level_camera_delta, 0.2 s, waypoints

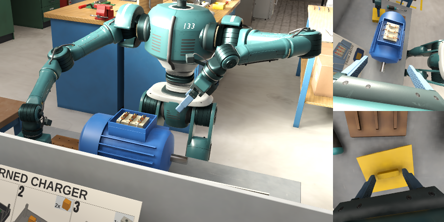R -431 795 1145, 0 100 1, 99 0 -12, 74. L 89 510 1134, -54 82 18, 31 -1 95, 110. Base. Camera 850, 2 44 90, 100 -5 0

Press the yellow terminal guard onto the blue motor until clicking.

R500509500500500500500 L500500500 B500500500
